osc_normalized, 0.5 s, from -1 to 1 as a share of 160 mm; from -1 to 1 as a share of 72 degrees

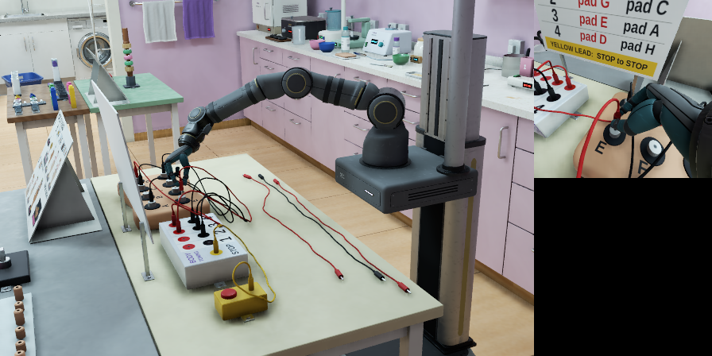R 638 -149 867, 0 60 -80, 100 1 1, 2, tips 13 29 104, 13 49 106, 6 38 55. Base. Camera 974 1468 1456, -33 -88 -34, -93 36 -4

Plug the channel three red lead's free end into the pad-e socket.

[0.003, 0.004, -0.050, 0.000, 0.000, 0.000, 1.00, -0.003, -0.007, 0.000, -0.001, -0.008, -0.006, 0.000, 0.000, 0.000, 0.000, 0.000, 0.000]
